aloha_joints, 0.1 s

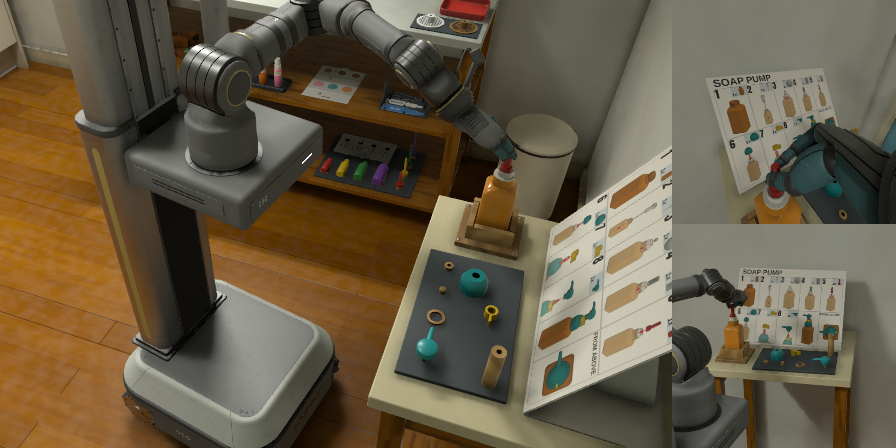R joints -86 80 -98 118 113 50 14, 561 145 193, 46 52 -72, 73 -68 -3, 3, tips 14 27 105, 14 47 106, 5 38 53. Torso joints 529. Base. Camera 711 -759 812, -34 65 -68, 87 49 3
[-1.496, 1.397, -1.715, 2.052, 1.966, 0.868, 0.238, 0.03, 0.014, 0.027, 0.105, 0.014, 0.047, 0.106, 0.005, 0.038, 0.053, 0.529, 0.000, 0.000, 0.000]

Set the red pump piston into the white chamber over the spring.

[-1.493, 1.396, -1.711, 2.053, 1.972, 0.871, 0.231, 0.00, 0.014, 0.030, 0.104, 0.014, 0.044, 0.105, 0.005, 0.038, 0.053, 0.529, 0.000, 0.000, 0.000]
